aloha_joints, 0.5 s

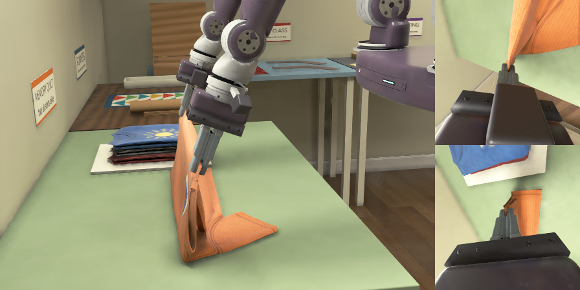R joints 2 37 20 93 -2 8 -89, 554 -206 167, 36 -2 -93, -93 0 -36, 4. L joints 5 39 17 95 -1 8 -94, 557 231 168, 37 3 -93, -93 1 -37, 4. Torso joints 809. Base. Camera 620 1111 456, -11 -96 -27, -99 12 -3
[0.084, 0.675, 0.301, 1.651, -0.015, 0.135, -1.644, 0.04, 0.032, 0.646, 0.351, 1.631, -0.043, 0.142, -1.557, 0.05, 0.809, 0.000, 0.000, 0.000]

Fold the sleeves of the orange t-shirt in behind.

[0.091, 0.649, 0.402, 1.743, 0.017, -0.070, -1.683, 0.02, 0.035, 0.610, 0.475, 1.707, 0.059, -0.066, -1.658, 0.00, 0.809, 0.000, 0.000, 0.000]
